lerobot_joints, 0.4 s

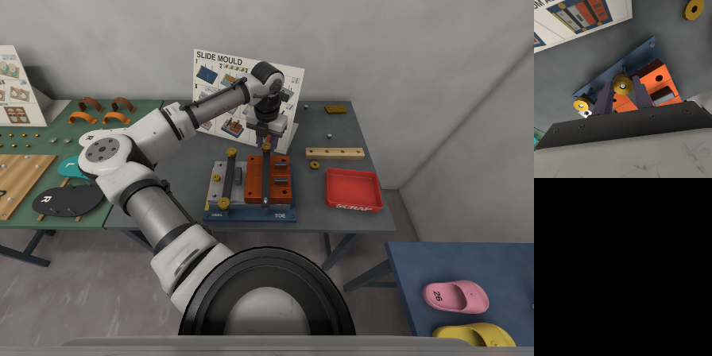R joints -53 90 86 106 -90 -93 150, 732 2 105, 1 1 -100, -39 -92 -1, 33. Torso joints 645. Base. Head 0 54. Camera 243 0 606, 58 0 -81, 0 -100 0
{"j1.pos": -53.0, "j2.pos": 89.9, "j3.pos": 86.5, "j4.pos": 105.9, "j5.pos": -90.2, "j6.pos": -93.3, "j7.pos": 150.0, "grip.pos": 30, "t1.pos": 645.0, "forward.pos": 0.0, "left.pos": 0.0, "turn_left.pos": 0.0, "pan.pos": 0.1, "tilt.pos": 54.4}

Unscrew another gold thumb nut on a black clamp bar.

{"j1.pos": -52.9, "j2.pos": 89.7, "j3.pos": 86.3, "j4.pos": 105.9, "j5.pos": -90.0, "j6.pos": -93.7, "j7.pos": 138.6, "grip.pos": 0, "t1.pos": 645.0, "forward.pos": -0.1, "left.pos": 0.2, "turn_left.pos": 0.0, "pan.pos": -0.1, "tilt.pos": 54.3}
